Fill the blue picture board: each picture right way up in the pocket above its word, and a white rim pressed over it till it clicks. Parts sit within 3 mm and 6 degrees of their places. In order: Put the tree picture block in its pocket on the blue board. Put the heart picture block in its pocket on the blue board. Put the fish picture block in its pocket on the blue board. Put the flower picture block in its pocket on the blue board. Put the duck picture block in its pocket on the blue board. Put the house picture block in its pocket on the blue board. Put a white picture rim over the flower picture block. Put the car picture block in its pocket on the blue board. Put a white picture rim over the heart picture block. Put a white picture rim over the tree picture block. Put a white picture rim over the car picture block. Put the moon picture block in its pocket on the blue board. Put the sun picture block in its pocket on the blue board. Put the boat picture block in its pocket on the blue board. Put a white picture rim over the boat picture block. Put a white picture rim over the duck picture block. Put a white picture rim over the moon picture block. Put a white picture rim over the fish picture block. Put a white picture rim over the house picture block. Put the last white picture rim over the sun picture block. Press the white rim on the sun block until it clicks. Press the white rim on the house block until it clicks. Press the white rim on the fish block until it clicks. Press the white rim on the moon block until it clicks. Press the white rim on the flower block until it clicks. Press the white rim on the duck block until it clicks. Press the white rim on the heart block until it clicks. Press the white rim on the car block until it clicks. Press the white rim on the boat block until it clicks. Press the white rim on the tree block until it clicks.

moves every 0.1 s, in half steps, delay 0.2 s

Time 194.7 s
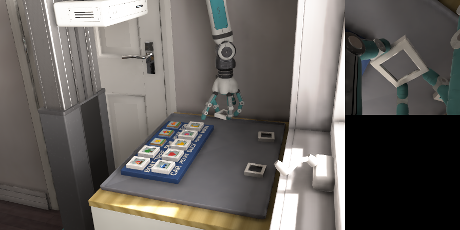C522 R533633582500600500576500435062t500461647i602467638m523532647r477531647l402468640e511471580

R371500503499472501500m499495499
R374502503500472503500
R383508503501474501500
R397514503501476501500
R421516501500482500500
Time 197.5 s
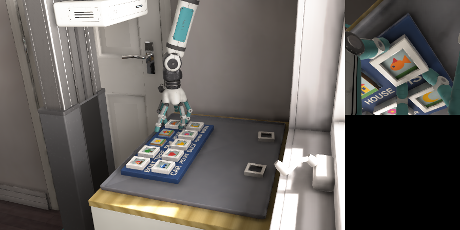C522 R489642583500600500594500466063t500459647i609465633m523531647r477531647l392465634e512480586

Rt500499500m500501500r500501500
Rm501501500r499501500l501500500
Rt500499500i502499498l501501501
Rt500499500m501501500r499501500
Rt500497500i504499497m502503500r498503500
Rt500497500m502503500r498503500l500500499
Ri505499496m502503500r498503500l498499498
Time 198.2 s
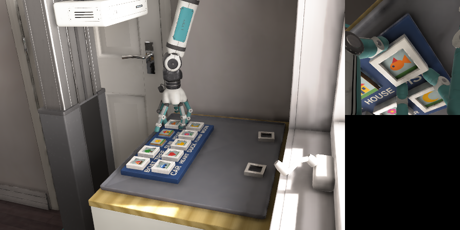C522 R489642583500600500594500466066t500457647i604466637m524532647r476532647l393466635e512480586

Rt500500499i505498496l496498496
R497496500i504498496l495498496
R497488500i504499496l496498496
R499478499t500501500i504499496
R507466496
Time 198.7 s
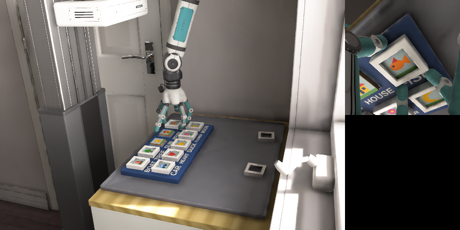C522 R489642583500600500594500466072t500455646i609464632m526535647r474535647l389464631e512480586

R520460491l498500499
R546466484500498500500
R573480477
R597492469500496500500
R611496463500494500500
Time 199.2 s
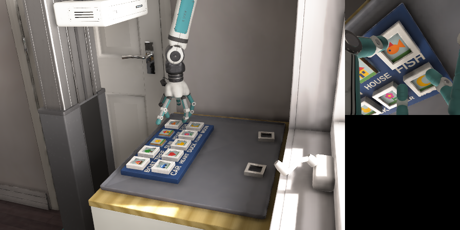C522 R496634581500600500594500466072t500456647i610465632m526535647r474535647l387463629e510470581

R617498460500494500500
R620498460500494500500
R621498462501494499500
R621498462501496499500
R618498462499496499500
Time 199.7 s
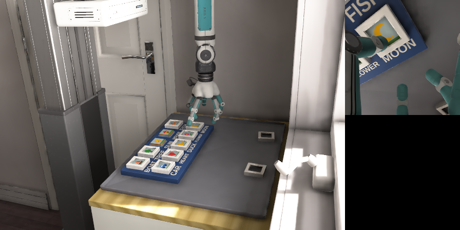C522 R527633571499600500596501471072t500456647i610465632m526535647r474535647l387464629e511471571

R618498462499494499500
R617502460500494500500
R616506462500494500500
R603512466
R586516472500496497500
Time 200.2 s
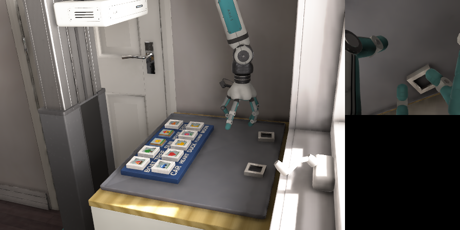C522 R559634561499600500597501476072t500456647i610465632m526535647r474535647l387464629e512483565

R556514480
R531510488
R511504494
R501500499
hold
